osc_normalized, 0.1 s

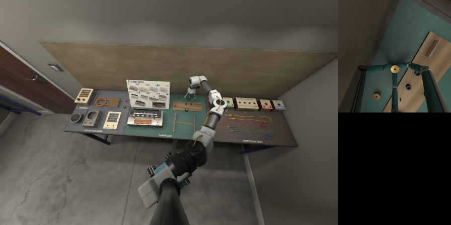R 505 -648 14, 0 0 -100, -74 67 0, 19, tips 0 -15 198, 14 9 199, -14 9 199. Base. Head -35 62. Camera 34 -50 1080, 38 -26 -89, -57 -82 0

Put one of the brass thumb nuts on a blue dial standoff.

[0.001, 0.024, 0.033, 0.000, 0.000, 0.043, 0.96, 0.000, 0.000, 0.000, 0.000, 0.000, 0.000, 0.000, 0.000, 0.000, 0.000, 0.000, 0.000, 0.000, 0.000]
